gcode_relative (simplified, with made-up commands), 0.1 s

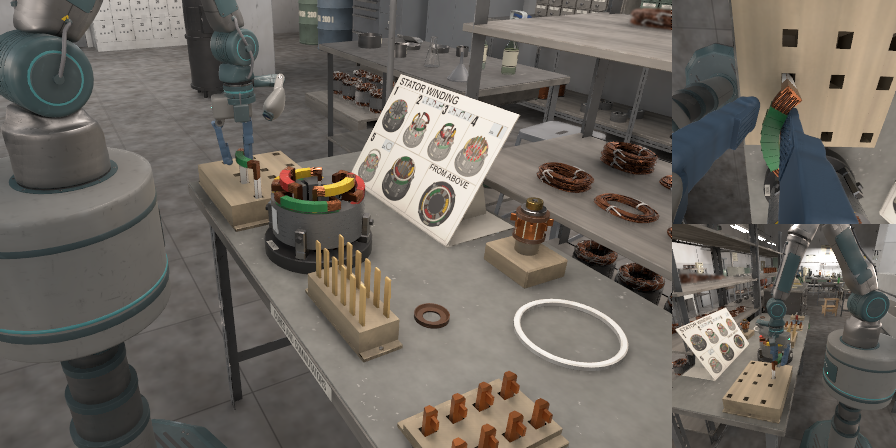R 422 -2 129, 0 -1 -100, 82 -57 1, 28. Base. Camera -292 -941 567, 65 60 -46, 68 -74 0

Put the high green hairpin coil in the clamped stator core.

G91 G1 X-0.4 Y0.1 Z0.0 A0.0 B0.0 C0.0 S1.5
